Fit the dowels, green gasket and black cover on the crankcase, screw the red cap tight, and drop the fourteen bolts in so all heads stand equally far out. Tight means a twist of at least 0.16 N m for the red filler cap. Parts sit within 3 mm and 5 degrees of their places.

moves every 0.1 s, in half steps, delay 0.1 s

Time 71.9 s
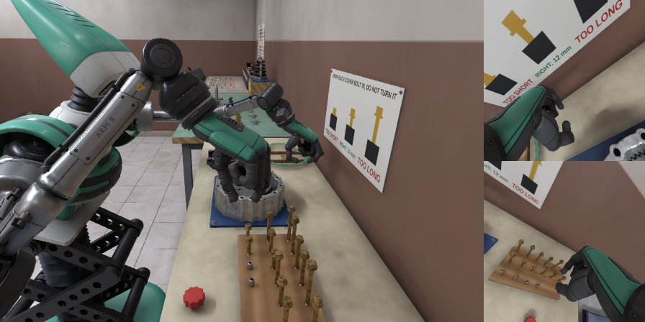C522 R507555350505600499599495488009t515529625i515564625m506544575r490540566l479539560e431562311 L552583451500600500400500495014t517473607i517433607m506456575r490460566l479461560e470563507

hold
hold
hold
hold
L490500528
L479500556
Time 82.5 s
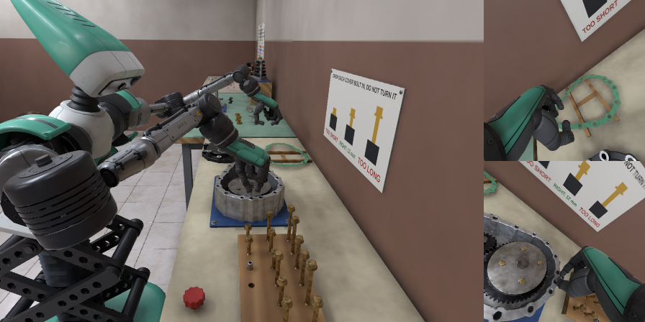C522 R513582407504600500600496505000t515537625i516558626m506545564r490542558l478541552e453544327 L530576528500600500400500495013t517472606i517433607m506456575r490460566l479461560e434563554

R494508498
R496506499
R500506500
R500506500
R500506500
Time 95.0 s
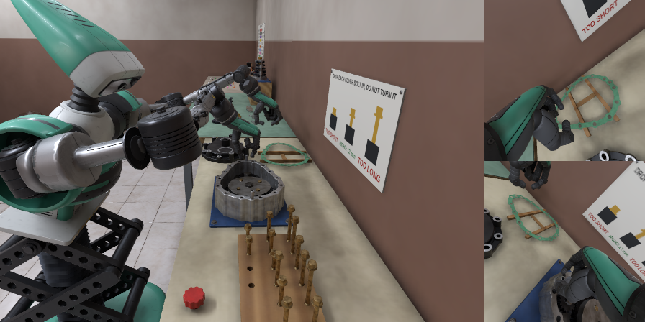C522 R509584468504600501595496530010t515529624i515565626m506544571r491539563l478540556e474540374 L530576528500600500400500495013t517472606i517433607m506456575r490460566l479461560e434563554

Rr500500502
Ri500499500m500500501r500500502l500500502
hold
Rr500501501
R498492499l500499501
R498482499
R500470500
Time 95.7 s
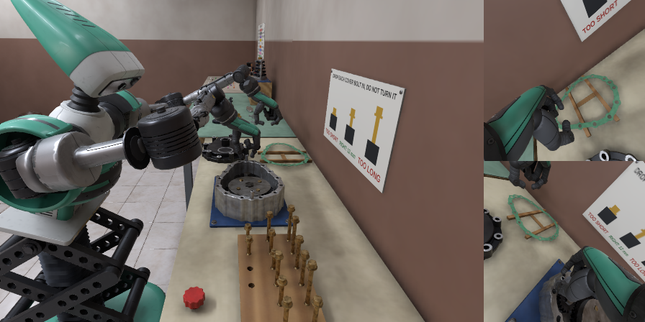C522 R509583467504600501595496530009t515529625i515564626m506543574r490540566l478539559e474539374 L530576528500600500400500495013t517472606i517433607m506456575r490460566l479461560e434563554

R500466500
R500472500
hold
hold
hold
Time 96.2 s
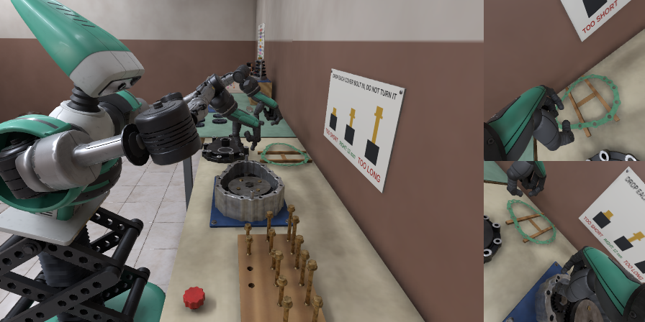C522 R509577467504600501595496530009t515529625i515564626m506543574r490540566l478539559e474538374 L530576528500600500400500495013t517472606i517433607m506456575r490460566l479461560e434563554

Ri500501500
Rt515507499i500507501m500499504r500500501
Rt539523491i500536498m499509530r499500517l501498505
Rt549541476i506564484m497551551r496527549l497507528
Rt535553462i507562476m497596532r493578546l487543544
Rt503555456i507537479m499594500r493598515l477575524
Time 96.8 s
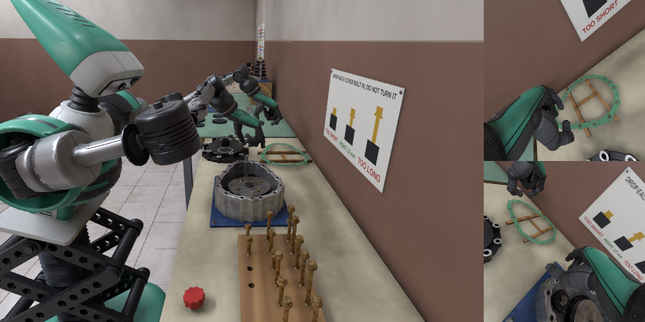C522 R509577467504600501595496530026t567567603i520624614m504592627r487567616l475547590e474538374 L530576528500600500400500495013t517472606i517433607m506456575r490460566l479461560e434563554

Rt490536470i506515487r496576484l483574497
R498498499t491515488i504507493r500525487l495539487
Rt499498502i499494506m501500500r500504497l501511492
Rt498485511i492463524m500457518r501480511l502496503
Rt488472513i492430527m500412502r504431510l507462514
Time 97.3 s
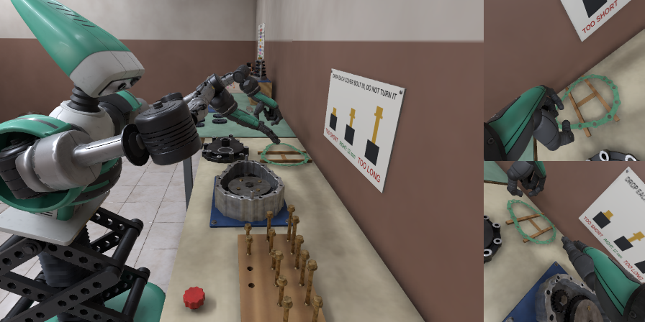C522 R509577467504600501595496530020t559597580i522629611m504636616r483633608l460616591e474538374 L530576528500600500400500495013t517472606i517433607m506456575r490460566l479461560e434563554

Rt475460507i495423514m502407465r506408476l515428495
Rt467457496i499449502m503444451r506429451l516431467
Rt476470492m502483467r503472454l505461457
Rt486483496i500495499l505492474
Rt495496497i500496499m500499495r500500493l503501491
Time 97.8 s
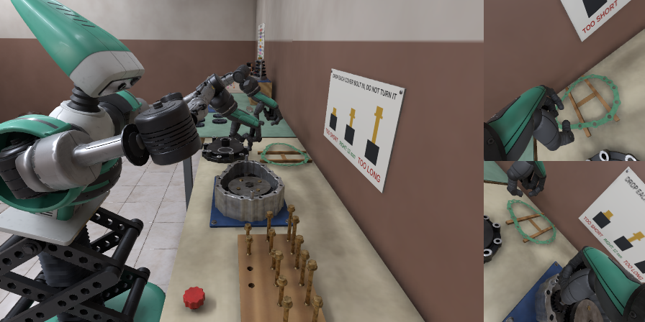C522 R509577467504600501595496530000t524546582i517553626m506544578r490540568l477538563e474538374 L530576528500600500400500495013t517472606i517433607m506456575r490460566l479461560e434563554

R500498500501498498500t497498498i500495498l501501497
R500500500504498493500r500500499
R498502499509500486500t499499499e497496485
R495504496513500482500
R495504496515500479500
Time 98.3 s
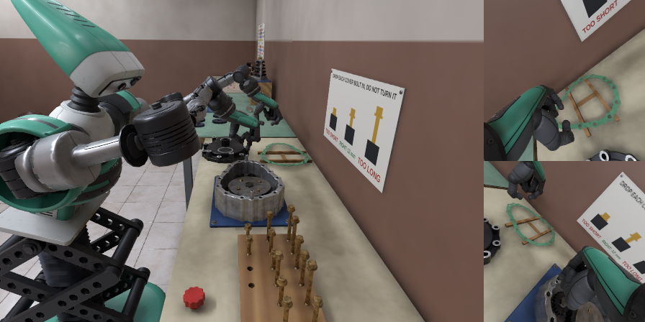C522 R509578467512599506594486530000t521544580i517548624m506543574r490540566l477539560e473537371 L530576528500600500400500495013t517472606i517433607m506456575r490460566l479461560e434564554

R494506498515500479500
R496506499514500480500
R497504497511500483500
R497502497509500486500
R498502496
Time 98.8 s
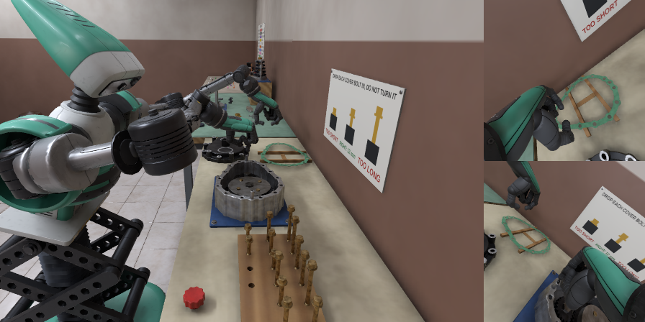C522 R509579467528595517591468528000t521544580i517548624m506543574r490540566l478539560e473540366 L530576528500600500400500495013t517472606i517433607m506456575r490460566l479461560e434564554

hold
hold
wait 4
R496504499
R493508499
R496512499
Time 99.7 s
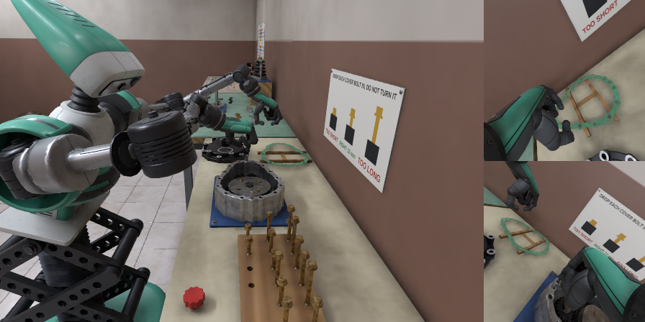C522 R509579467528594518591468527000t521544580i517548624m506543574r490540566l478539560e473540365 L530576528500600500400500495013t517472606i517433607m506456575r490460566l479461560e434564554

R498512499
R500512500
R500510500
R497510500i499504502
Ri500498500
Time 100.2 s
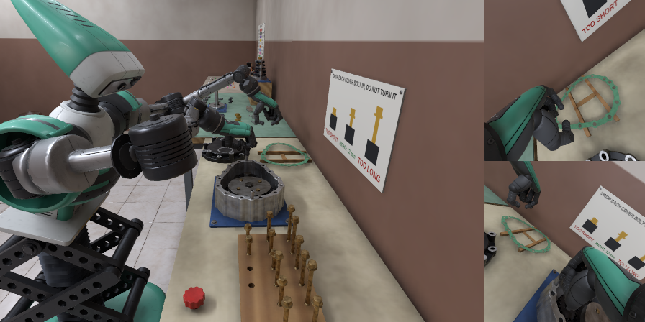C522 R509582467529594518590467527000t521544580i517550625m506543574r490540566l478539560e474541365 L530576528500600500400500495013t517472606i517433607m506456575r490460566l479461560e434563554

Ri501496499
R500504500
hold
Ri500496499
hold
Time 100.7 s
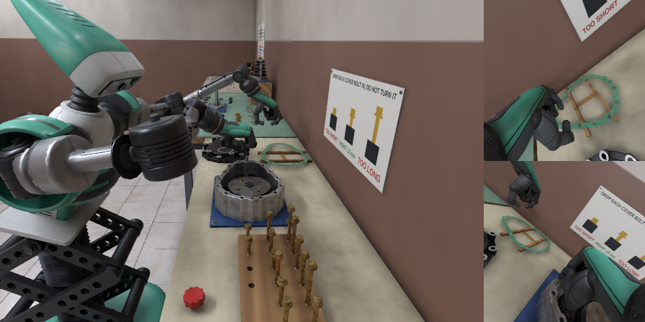C522 R508582467529594518590467527000t521544580i517549625m506543574r490540566l478539560e474542365 L530576528500600500400500495013t517472606i517433607m506456575r490460566l479461560e434564554

R497508500
R497514500
R496518499e500500500
hold
hold
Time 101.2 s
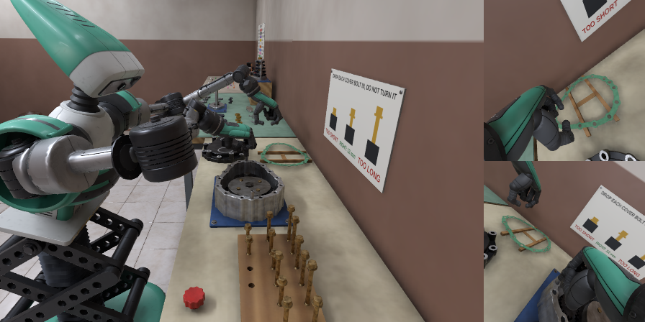C522 R508583467529594518590467527000t521544580i517548624m506543574r490540566l478539560e473541365 L530576528500600500400500495013t517472606i517433607m506456575r490460566l479461560e434563554

hold
R500520500
R500526500i500498499
R500526500
Ri500499500
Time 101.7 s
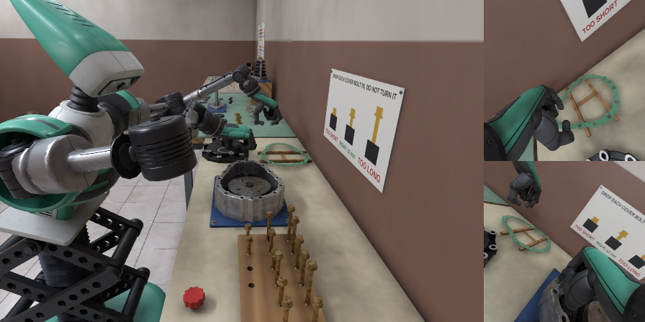C522 R508583467530594518590466527000t521544580i517548624m506543574r490540566l478539560e474542365 L530576528500600500400500495013t517472606i517433607m506456575r490460566l479461560e434563554

Ri500498500
hold
Ri500498499
hold
Ri500498499
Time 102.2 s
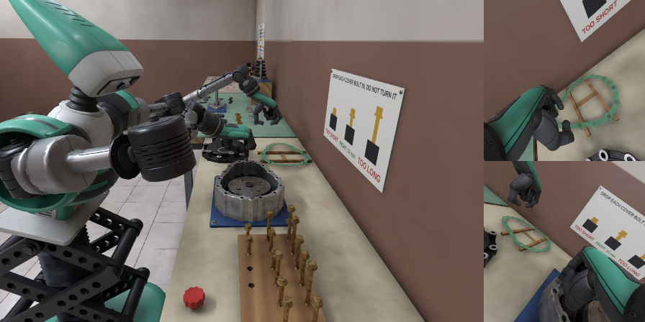C522 R508583467530593519590466527000t521544580i517549625m506543574r490540566l478539560e474542365 L530576528500600500400500495013t517472606i517433607m506456575r490460566l479461560e434563554

R500532500i500499500
R502540501
R502544501
R504544501i501495498
R504544501
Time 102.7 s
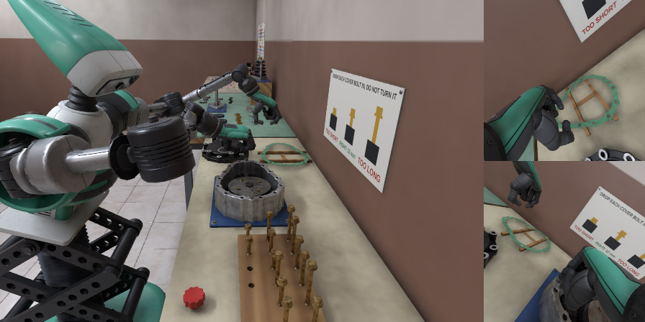C522 R508583467531593519590464527000t521544580i517550625m506543574r490540566l478539560e474542365 L529575528500600500400500495013t517472606i517433607m506456575r490460566l479461560e434563554

Ri501494498
hold
hold
R507544501i501494498
R509544502i501494498
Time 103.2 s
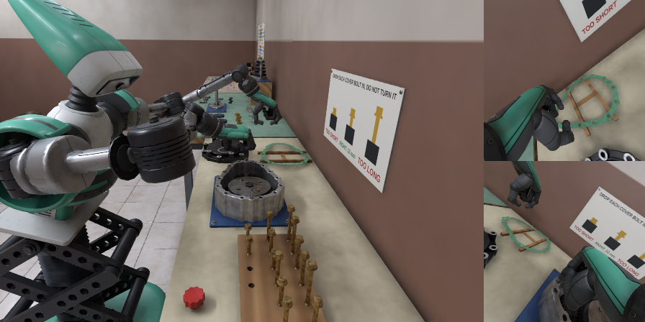C522 R508583467532593519589464527000t521544580i517549625m506543574r490540566l478539560e474542365 L530576528500600500400500495013t517472606i517433607m506456575r490460566l479461560e434563554

R505544504i501494498
R500544506
R496544505
R494544500i501496499
R497544497
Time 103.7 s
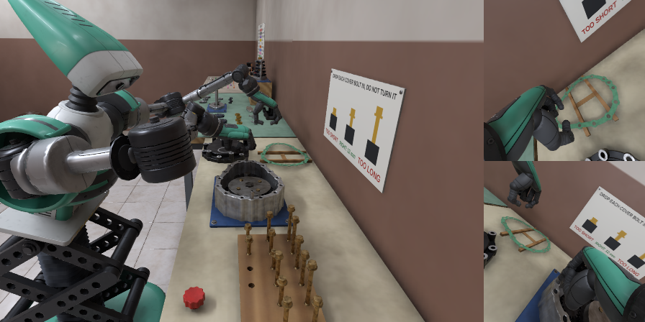C522 R508583467531593519590464526000t521544580i517550625m506543574r490540566l478539560e474542365 L530576528500600500400500495013t517472606i517433607m506456575r490460566l479461560e434563554

R501544496i501495498
R504544495
R507544498
R507544501
R507544504
